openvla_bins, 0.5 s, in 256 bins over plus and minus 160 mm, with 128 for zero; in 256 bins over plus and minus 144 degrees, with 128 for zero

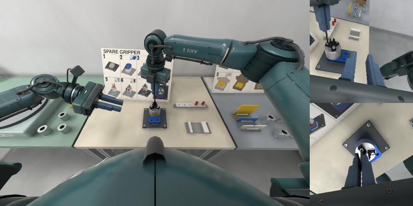R 2 -52 481, -1 68 74, 88 35 -32, 4. L -130 9 373, 92 28 28, -2 74 -67, 20. Base. Head 0 48. Camera 1346, 0 -67 -74

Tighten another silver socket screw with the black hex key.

129 130 127 128 165 170 0 128 128 128 128 128 128 45 128 128 128 128 128
